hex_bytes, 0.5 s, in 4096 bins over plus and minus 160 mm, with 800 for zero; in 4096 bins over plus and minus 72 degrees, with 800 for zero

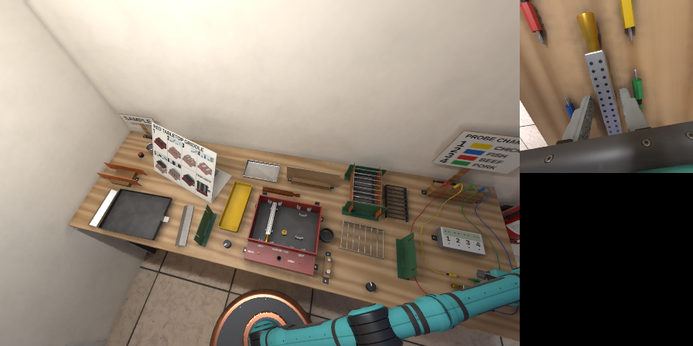R 804 1086 69, -2 100 -7, 24 7 97, 37. Base. Camera 1957, -6 86 52, 100 7 0

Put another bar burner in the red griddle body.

80580680A800800800FF1800800800
